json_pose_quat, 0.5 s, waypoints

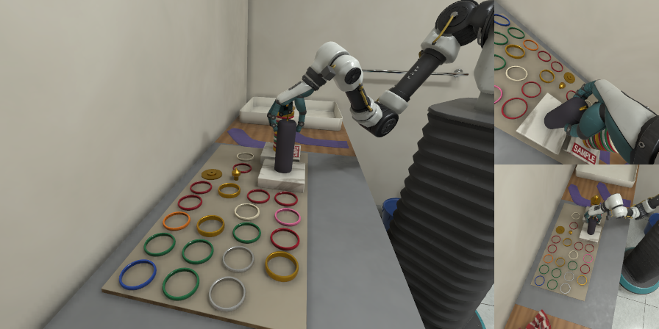R 483 -366 196, 1 1 -100, 76 -65 0, 52, tips 15 12 124, 23 79 125, 6 80 125, -9 41 58, -21 41 53. Base. Camera 982 186 438, -49 -75 -45, -84 54 2
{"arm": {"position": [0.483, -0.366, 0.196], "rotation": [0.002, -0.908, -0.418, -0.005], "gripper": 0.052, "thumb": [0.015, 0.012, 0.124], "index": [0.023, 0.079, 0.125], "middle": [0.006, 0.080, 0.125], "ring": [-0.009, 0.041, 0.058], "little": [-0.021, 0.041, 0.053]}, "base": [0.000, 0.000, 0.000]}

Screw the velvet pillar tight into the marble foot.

{"arm": {"position": [0.485, -0.365, 0.196], "rotation": [-0.002, -0.841, -0.541, 0.001], "gripper": 0.064, "thumb": [0.015, 0.005, 0.124], "index": [0.024, 0.085, 0.125], "middle": [0.006, 0.086, 0.125], "ring": [-0.010, 0.040, 0.059], "little": [-0.021, 0.040, 0.053]}}
